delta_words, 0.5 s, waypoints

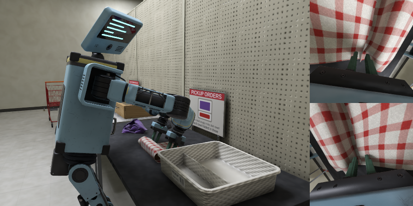R 77 489 1213, -39 90 -17, 83 43 36, 22. L -11 487 1424, -39 91 -17, -83 -42 -36, 22. Base. Camera 1319, 0 16 99, 100 1 0

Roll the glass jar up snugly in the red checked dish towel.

R right 6 up 56 away 11 tipaway 4 tipright 10 close 5 L right 9 up 61 away 19 tipaway 5 ccw 5 tipright 7 open 3 B500500500
